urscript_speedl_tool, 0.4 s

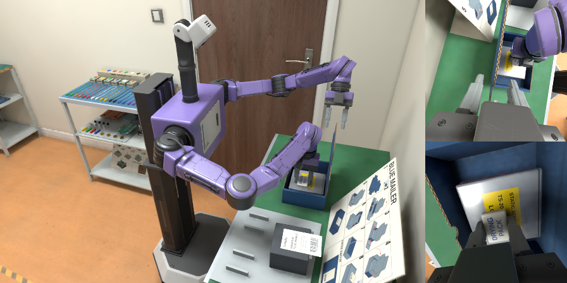R 297 808 922, 0 100 0, 93 0 -36, 39. L 414 611 995, -17 87 -47, -93 1 36, 44. Base. Camera 1641, -4 55 84, 100 7 0

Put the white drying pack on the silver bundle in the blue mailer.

speedl(in_tool([0.000, 0.000, 0.000, 0.00, 0.00, 0.00]), a=5) # right
rq_move(162) # right
speedl(in_tool([0.050, -0.002, 0.034, 0.00, 0.00, 0.00]), a=5) # left
rq_move(135) # left
set_base([0.000, 0.000, 0.000])
